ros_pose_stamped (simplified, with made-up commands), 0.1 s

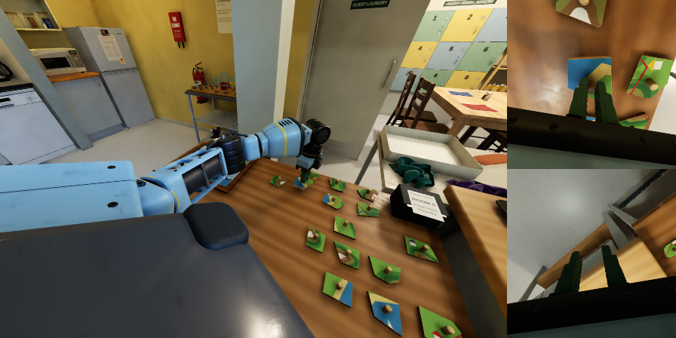R 385 -366 240, 0 0 -100, 0 100 0, 30. L 634 384 56, 0 0 -100, 97 26 0, 12. Base. Head 56 38. Camera 167 71 513, 45 65 -61, 83 -56 0
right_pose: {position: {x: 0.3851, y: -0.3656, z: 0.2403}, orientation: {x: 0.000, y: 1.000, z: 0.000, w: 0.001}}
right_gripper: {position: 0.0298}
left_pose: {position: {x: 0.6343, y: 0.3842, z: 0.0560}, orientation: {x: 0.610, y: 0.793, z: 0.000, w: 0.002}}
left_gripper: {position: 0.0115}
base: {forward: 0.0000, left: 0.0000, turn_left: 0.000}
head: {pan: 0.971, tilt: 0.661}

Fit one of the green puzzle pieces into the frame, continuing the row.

right_pose: {position: {x: 0.3847, y: -0.3655, z: 0.2406}, orientation: {x: 0.000, y: 1.000, z: 0.000, w: 0.001}}
left_pose: {position: {x: 0.6085, y: 0.4139, z: 0.0840}, orientation: {x: 0.549, y: 0.836, z: 0.000, w: 0.002}}
left_gripper: {position: 0.0000}
base: {forward: 0.0000, left: -0.0001, turn_left: 0.000}
head: {pan: 0.969, tilt: 0.661}
